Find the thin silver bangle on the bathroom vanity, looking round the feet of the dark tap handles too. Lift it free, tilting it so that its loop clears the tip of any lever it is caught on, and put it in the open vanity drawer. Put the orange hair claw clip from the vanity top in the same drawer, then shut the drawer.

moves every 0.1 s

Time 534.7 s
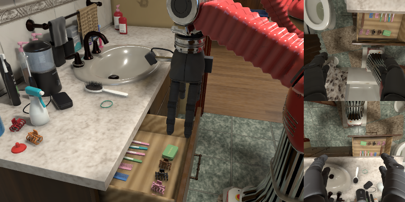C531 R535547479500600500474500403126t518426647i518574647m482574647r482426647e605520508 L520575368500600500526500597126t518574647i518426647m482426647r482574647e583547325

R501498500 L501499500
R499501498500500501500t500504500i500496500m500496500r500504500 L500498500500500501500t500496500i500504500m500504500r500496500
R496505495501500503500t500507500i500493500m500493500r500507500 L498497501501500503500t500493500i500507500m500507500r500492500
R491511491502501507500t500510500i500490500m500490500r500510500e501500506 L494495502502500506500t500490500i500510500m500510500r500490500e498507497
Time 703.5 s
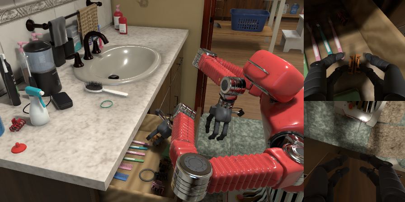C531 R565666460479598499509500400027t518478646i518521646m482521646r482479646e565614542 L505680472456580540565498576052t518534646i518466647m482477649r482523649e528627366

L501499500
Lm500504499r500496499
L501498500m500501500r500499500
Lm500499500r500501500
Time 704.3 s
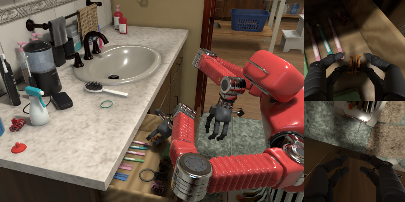C531 R565666461479598499509500400027t518478646i518521646m482521646r482479646e565614542 L505680472456580540565498576055t518535646i518465647m482475650r482525650e528627366

Lt500506500i500494500m500494499r500506499
Li500495500m500494498r500506498
Lt500502500i500498500m500493498r500507498
L501497500t500499500i500501500m500493498r500507498
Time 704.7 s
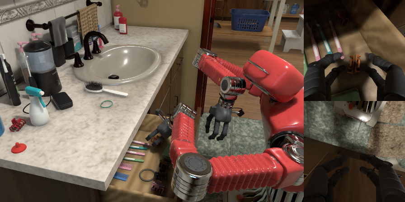C531 R565666461479598499509500400027t518478646i518521646m482521646r482479646e565614542 L505680472456580540565498576064t518540646i518460647m482468648r482532648e528627366

L501493499t500498500i500502500
L502488499t500497500i500503500m500497499r500503499
L503482498t500497500i500503500
L504475498t500497500i500503500
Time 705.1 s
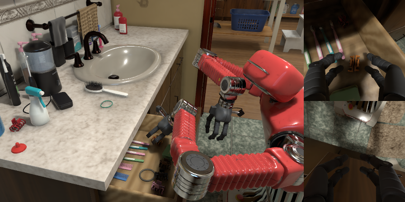C531 R565666461479598499509500400027t518478646i518521646m482521646r482479646e565614542 L506675471456580540565498576059t518538646i518463647m482464647r482536647e529625366

L505467497e505482497
L505460497e506479497
L505453497e507476498
L505448497
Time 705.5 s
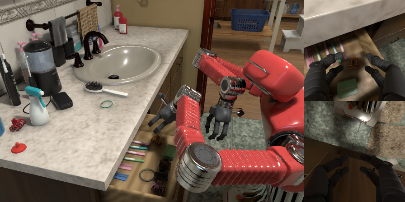C531 R565666460479598499509500400027t518478646i518521646m482521646r482479646e565614542 L508656470456580540565498576056t518536646i518464647m482464646r482536647e531616364

L504446497
L503446495
L503450489
L503453482e512482490
